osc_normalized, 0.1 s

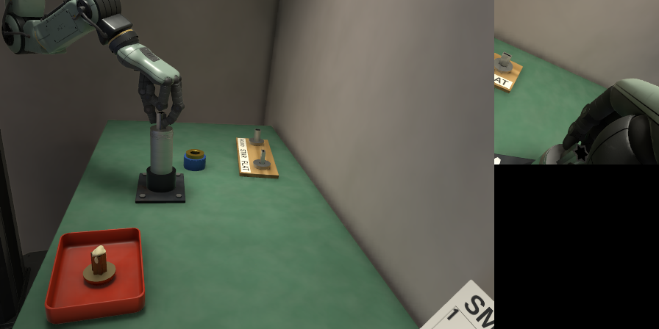R 344 -287 968, 3 -1 -100, 83 -55 3, 14, tips 20 40 149, 31 74 150, 8 72 150, -14 52 68. Camera 208 -1134 1245, 36 84 -41, 93 -35 10

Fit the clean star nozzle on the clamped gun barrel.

[0.000, 0.000, 0.016, 0.000, 0.000, 0.000, 0.74, 0.000, 0.000, 0.000, 0.000, 0.006, -0.001, 0.000, 0.000, 0.000, 0.000, 0.000, 0.000]
